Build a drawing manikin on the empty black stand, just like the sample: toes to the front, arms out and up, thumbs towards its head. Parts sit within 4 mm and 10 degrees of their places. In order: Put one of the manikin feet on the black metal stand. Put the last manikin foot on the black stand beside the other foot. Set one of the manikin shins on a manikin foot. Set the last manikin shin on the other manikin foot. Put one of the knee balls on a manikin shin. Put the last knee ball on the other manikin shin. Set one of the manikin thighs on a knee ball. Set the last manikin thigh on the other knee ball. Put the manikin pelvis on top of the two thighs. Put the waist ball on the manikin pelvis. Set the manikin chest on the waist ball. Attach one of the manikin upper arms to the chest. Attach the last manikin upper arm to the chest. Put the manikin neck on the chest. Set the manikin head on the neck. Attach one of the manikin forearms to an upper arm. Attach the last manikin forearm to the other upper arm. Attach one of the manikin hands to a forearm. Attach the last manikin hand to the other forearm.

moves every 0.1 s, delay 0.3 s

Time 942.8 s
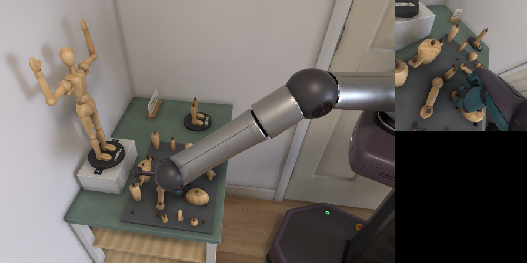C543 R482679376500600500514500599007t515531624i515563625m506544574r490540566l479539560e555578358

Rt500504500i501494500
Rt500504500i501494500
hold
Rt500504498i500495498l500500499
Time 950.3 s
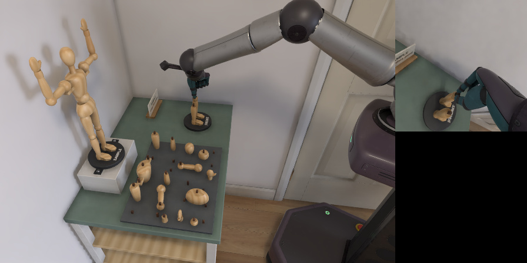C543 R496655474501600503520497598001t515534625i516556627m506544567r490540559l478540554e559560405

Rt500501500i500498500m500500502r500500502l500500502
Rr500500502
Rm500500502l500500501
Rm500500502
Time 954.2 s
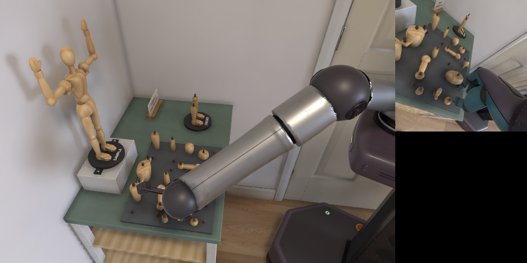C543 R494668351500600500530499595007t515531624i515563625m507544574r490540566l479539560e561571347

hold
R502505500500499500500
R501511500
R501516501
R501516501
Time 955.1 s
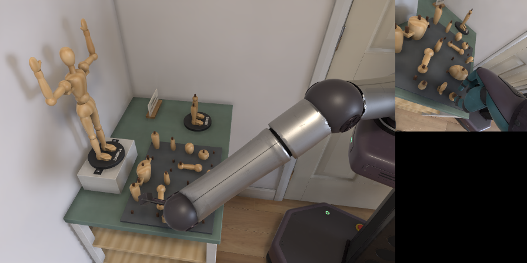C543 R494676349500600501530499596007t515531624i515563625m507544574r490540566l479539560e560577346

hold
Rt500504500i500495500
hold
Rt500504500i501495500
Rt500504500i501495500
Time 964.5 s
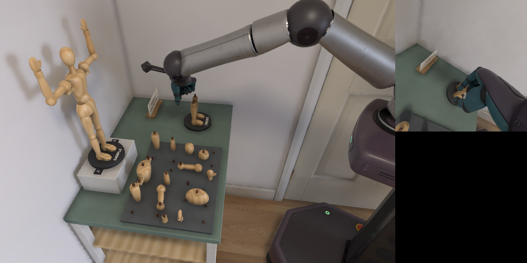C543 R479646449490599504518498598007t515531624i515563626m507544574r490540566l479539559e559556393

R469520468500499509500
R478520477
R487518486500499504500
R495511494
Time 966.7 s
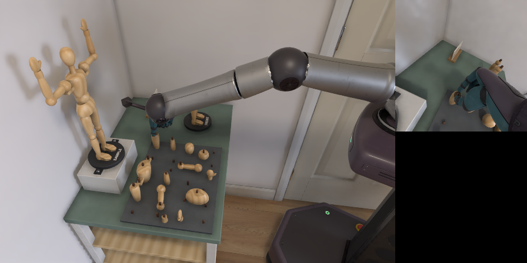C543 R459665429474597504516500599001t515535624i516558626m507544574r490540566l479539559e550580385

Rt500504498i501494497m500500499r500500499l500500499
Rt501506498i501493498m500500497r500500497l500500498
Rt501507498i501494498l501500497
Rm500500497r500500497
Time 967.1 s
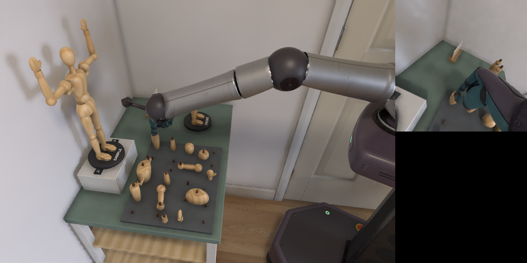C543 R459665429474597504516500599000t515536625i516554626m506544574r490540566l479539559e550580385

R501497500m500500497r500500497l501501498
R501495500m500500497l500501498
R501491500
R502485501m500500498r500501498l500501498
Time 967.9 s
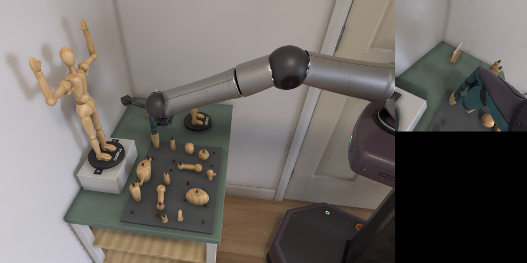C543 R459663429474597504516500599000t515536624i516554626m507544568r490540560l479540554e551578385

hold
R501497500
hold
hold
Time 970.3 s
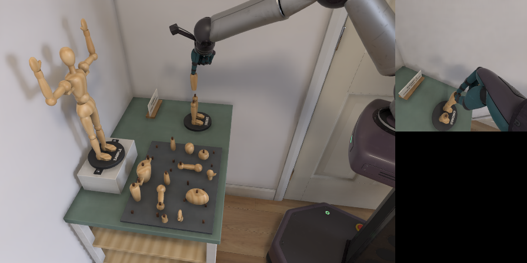C543 R496628473475597507522498598000t515536624i516554626m507544567r490541559l478541553e572538399

hold
R501504500
R501508500
R501511500
R502510500
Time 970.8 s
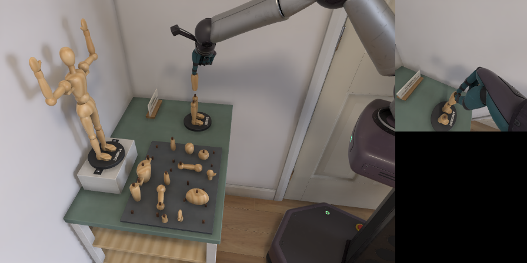C543 R497629473475597507522498598000t515536624i516554626m507544567r490541559l478541553e572538399

R502508500
R502507500
R501506500
R501505500
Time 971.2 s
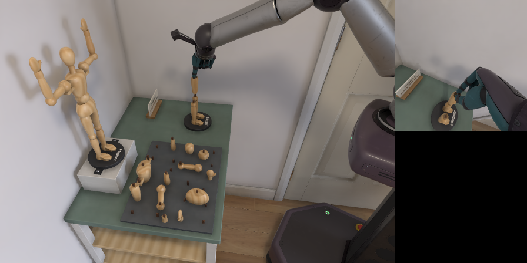C543 R497633473476597507522498598000t515536624i516554626m507544567r490541559l478541553e570540399

R501503500
hold
hold
hold
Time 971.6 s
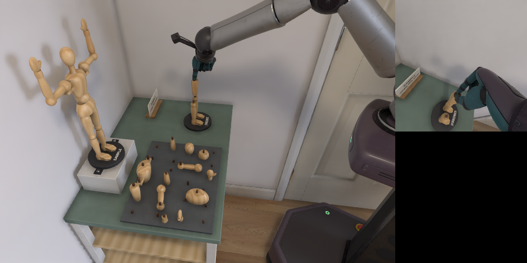C543 R497635473476597507522498598000t515536624i516554626m507544567r490541559l478541553e569541399

R501501500
R501504500
R501505500
Rt501505499i500496499r500501499
R502501500t500502500i500499500r500501500
Rt500499500i500501500r500499500
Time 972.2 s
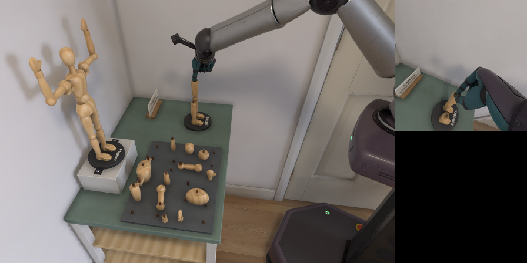C543 R496636473475597507522498598000t515536624i516554626m507544567r490541559l478541553e569542399

Rt500496500i500503500r500499500
Rt500495499i499505499
Rt500493500i499508499m500500502r500500502l500499502
Rt500497500m500501503
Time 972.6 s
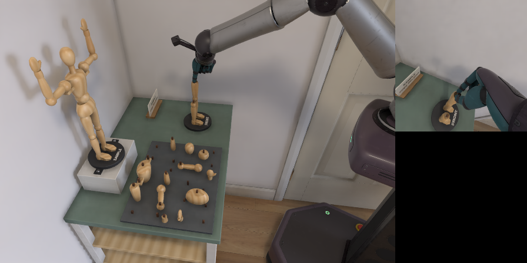C543 R497637473475597507522498598000t515536625i516555626m507544567r490541559l479541553e569542399

Rm500501504
Ri500501500m500500502r500500502l500500502
Rt500501500m500500502
Rm500500502r500500502l500500502
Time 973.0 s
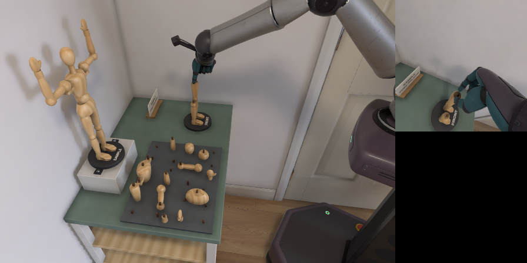C543 R497637473475597507522498598008t515530624i515562625m507544569r490540561l478540555e569542399

Rr500500502l500500502
Rm499500502r500500502
Rr500500502
Rm500499501r500500502l501500501
R501496501m500499501
R501491501l500499501
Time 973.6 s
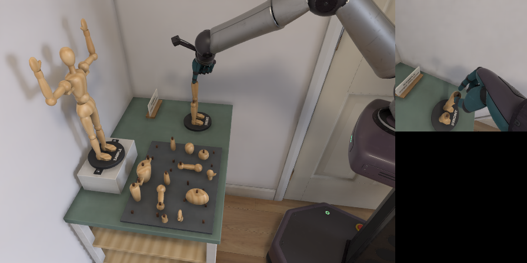C543 R497637473475597507522498598008t515531624i515563625m506544573r490540565l478540558e569542399

R501486500l500499501
R501482498500499500500
R496482489500496499500
R490484477499492499500
R484489464499486498500
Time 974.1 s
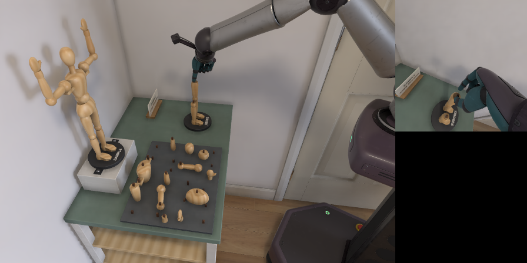C543 R497635473476597508522498598008t515531624i516563625m506543574r490540566l478539560e569541399

R480494457500482497500
R478499452500479496500e504494492
R477502451500478497500
R478504451500477497500
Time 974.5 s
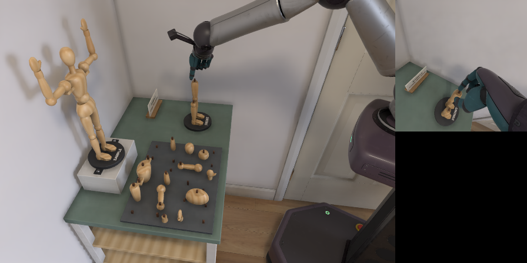C543 R493629466476597505513498599008t515531624i516563625m506543574r490540566l479539560e572538397

R478505451500477497500
R477505451500477497500
R477506451500478497500
R477508451501478497500
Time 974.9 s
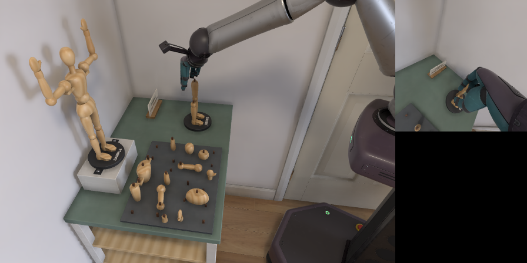C543 R485630448480598499486498599008t515531624i516563625m506543574r490540566l479539560e573536393

R478509451501477497500
R478509452501477497500
R477509451501477497500
R478510451502478497500
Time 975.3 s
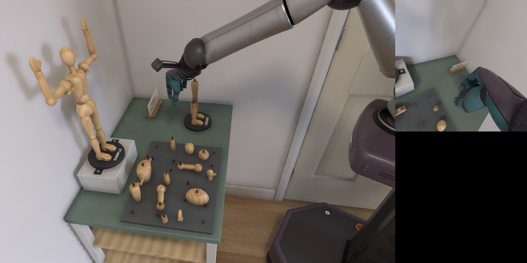C543 R476633430486599495458499591008t515531624i516563625m506543574r490540566l479539560e572537390

R478511451502478498500
R478512452502478498500
R478513452502477498500e486520502
R478515452502477498500e485522502
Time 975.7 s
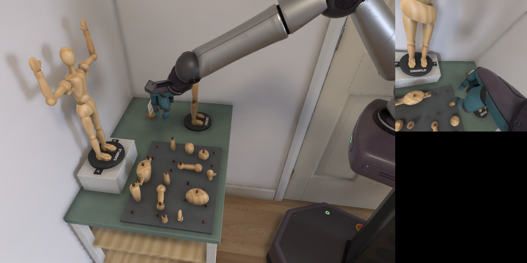C543 R468637412492599494434500575008t515531624i516563625m506543574r490540566l479539560e569540389

R479516453502477499500e484525501
R479518453503478499500e483528498
R480520454503478499500
R482522459503479499500
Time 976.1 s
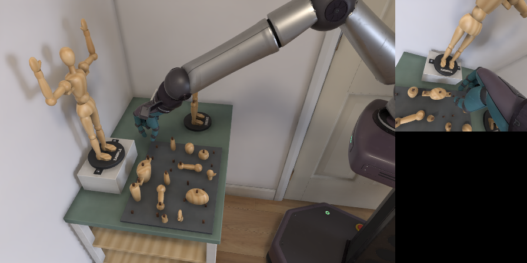C543 R459642394497600495416500554008t515531624i516563625m506543574r490540566l479539560e564547388

R485523466502481500500
R490523476501487500500
R494520485500493500500
R498512493
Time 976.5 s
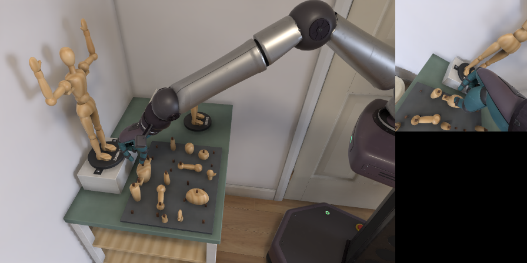C543 R452649378500600499404501528008t515531624i516563625m506543574r490540566l479539560e558557388

hold
R501499500500500501500
hold
hold
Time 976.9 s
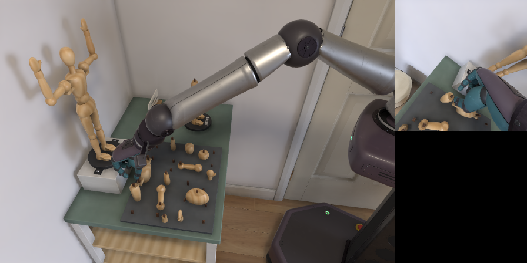C543 R448657371501600500401501516008t515531624i516563625m506543574r490540566l479539560e554566387

R501505500
R502511500
R502517500
R502517500
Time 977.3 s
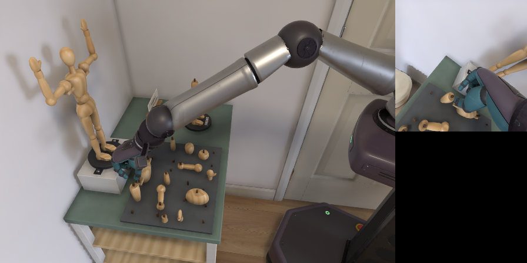C543 R448657371500600500401500516008t515531624i516563625m506543574r490540566l479539560e554566387

R501514500
R501509500
hold
R502501501
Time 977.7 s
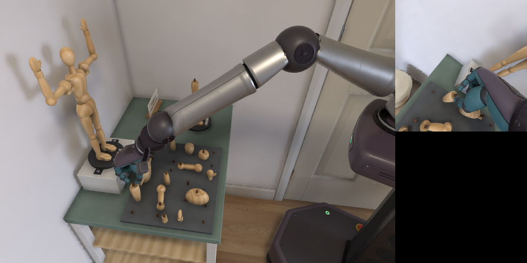C543 R449662371501600500401501516008t515531624i516563625m506543574r490540566l479539560e553569386

hold
Rt500505500i500496500
R501499500
Rt500505500i500496500
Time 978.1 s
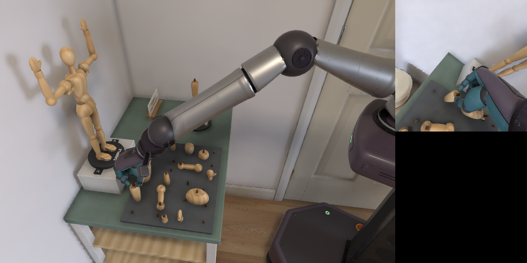C543 R448665371500600500401500516008t515531624i516563625m506543574r490540566l479539560e553570386

Rt500505500i500496500
Rt500504500i500496500
Rt500505500i500496500
Rt500502499i500498499
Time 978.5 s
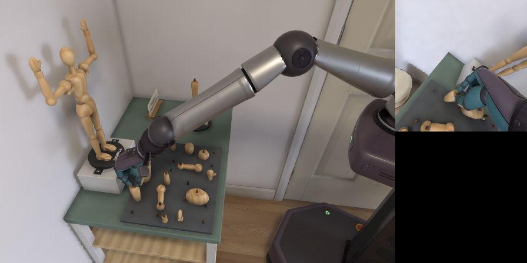C543 R448665371500600500401500516000t515536624i516559625m506543574r490540566l479539560e553570386

R501498501t501506498i501494498m500500498r500500498l500500498
R501497501m500500497r500500497l501500497
R502494500t501506498m500500497r500500497
R502491500m500500497r500500497l501500497
R502485500m500500497r500500497
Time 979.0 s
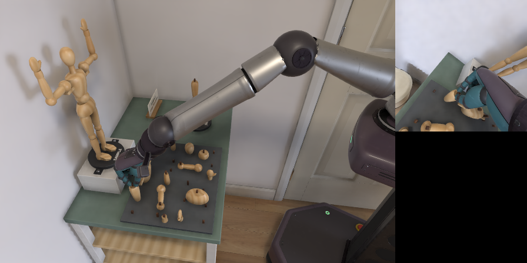C543 R448665371500600500401500516000t515538625i516557625m506544574r490540566l479539559e553570386

R501481500m500500497l500501498
R501477500
R501476500m500500497r500501498l500501499
R502483501
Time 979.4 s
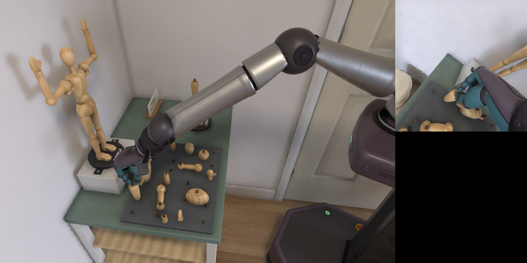C543 R448663371500600500401500516000t515539624i516556625m506544570r490540562l479539555e553569386

hold
hold
hold
R503490504
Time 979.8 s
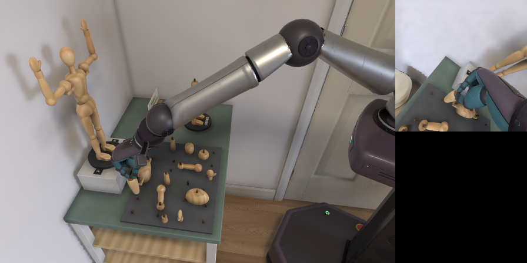C543 R448655371500600500401500516000t515539624i516556625m506544567r491541560l479540554e555564386

R506480509
R512471522500500501500
R519469534
R524470545500500501500
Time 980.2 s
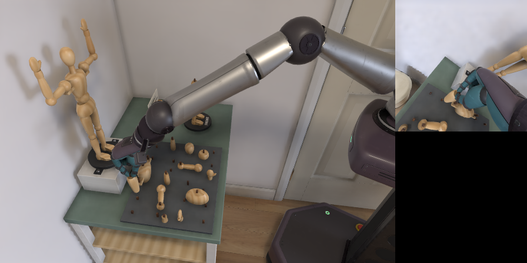C543 R449653372500600500401500516000t515539624i516556625m506544566r491541559l479540554e555564387

R527472550e524468535
R528475553499500501500e526472537
R529478554e527476537
R529480555499501501500e528479536
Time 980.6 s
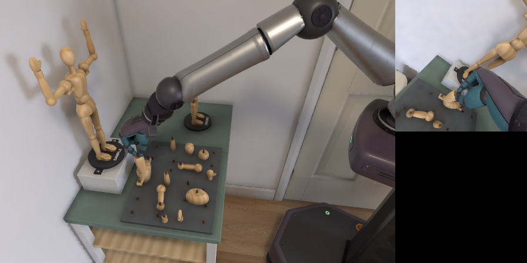C543 R455643384499600500401499516000t515539624i516556625m506544566r491541559l479540554e561552394

R529482555e528482537
R530484555500500501500e529485537
R530485556500500501500e530489537
R530486556
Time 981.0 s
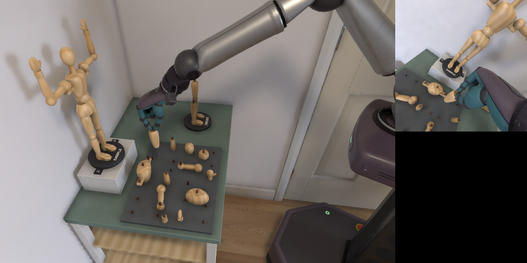C543 R465635404498600499402498517000t515539624i516556625m506544566r491541559l479540554e571542407

R530487557
R530489557499500501500
R530490557
R530492557499501501500
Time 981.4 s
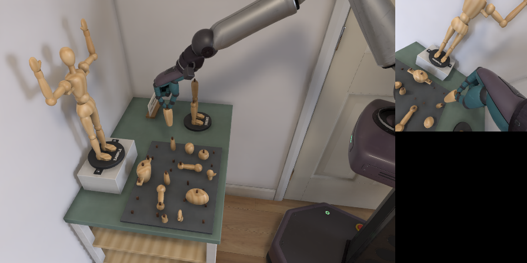C543 R475630424497600499402497517000t515539624i516556625m506544566r491541559l479540554e582537420

R530494556
R528497553500501501500
R525500547500500501500
R519505536
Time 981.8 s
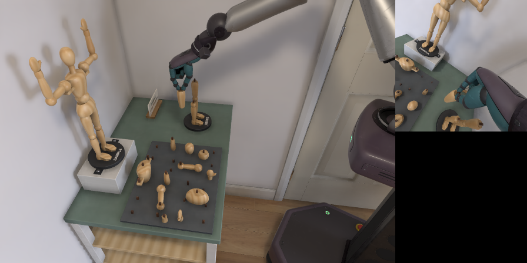C543 R486627445495600498402496518000t515539624i516556625m506544566r491541559l479540554e593537433

R513508524
R507507512
hold
hold
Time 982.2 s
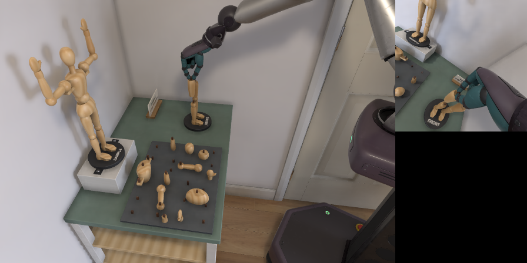C543 R494628461495600498402495518000t515539624i516556625m506544566r491541559l479540554e603540443

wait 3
R501499499
hold
hold
R501503499500500501500e500504504
R501508499e500506505
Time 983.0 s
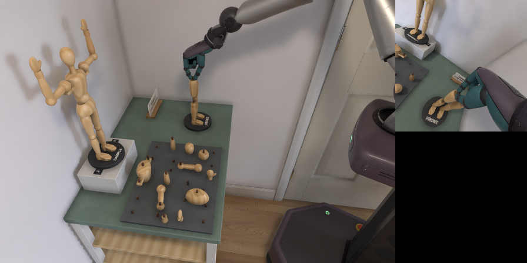C543 R495629463495600498402495518000t515539624i516556625m506544566r491541559l479540554e604541445

R502511499
R501511499
R501509499
R501507500
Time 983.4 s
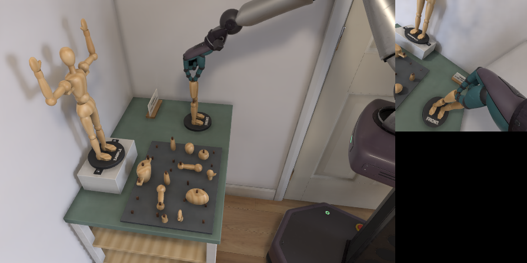C543 R495631463494600498402494518000t515539624i516556625m506544566r491541559l479540554e604542445

R501505500
R501504500
R501503499
hold
